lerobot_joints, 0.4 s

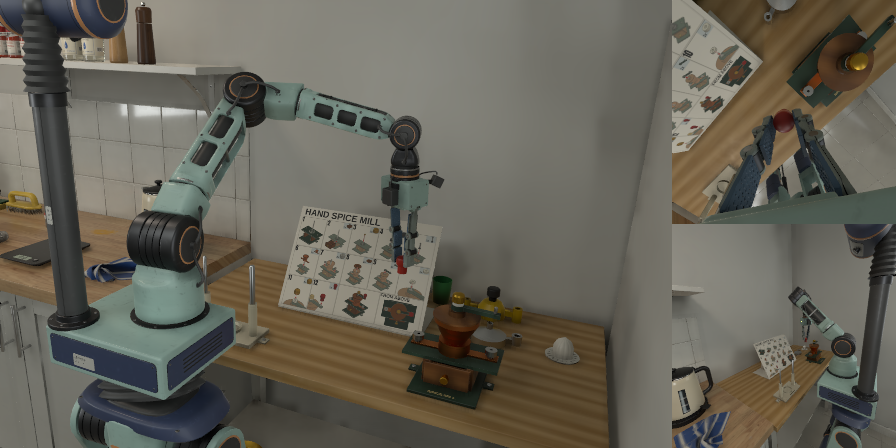R joints -5 46 -75 93 47 75 -46, 411 -351 265, 4 -3 -100, -52 -85 1, 28. Torso joints 440. Base. Camera -758 -688 706, 88 38 -29, 41 -91 3
{"j1.pos": -4.9, "j2.pos": 45.7, "j3.pos": -75.0, "j4.pos": 93.0, "j5.pos": 47.1, "j6.pos": 74.8, "j7.pos": -45.9, "grip.pos": 20, "t1.pos": 439.6, "forward.pos": 0.0, "left.pos": 0.0, "turn_left.pos": 0.0}

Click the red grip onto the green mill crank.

{"j1.pos": 16.5, "j2.pos": 52.0, "j3.pos": -70.2, "j4.pos": 72.9, "j5.pos": 50.7, "j6.pos": 82.3, "j7.pos": -42.5, "grip.pos": 0, "t1.pos": 439.6, "forward.pos": 0.0, "left.pos": -0.1, "turn_left.pos": 0.0}
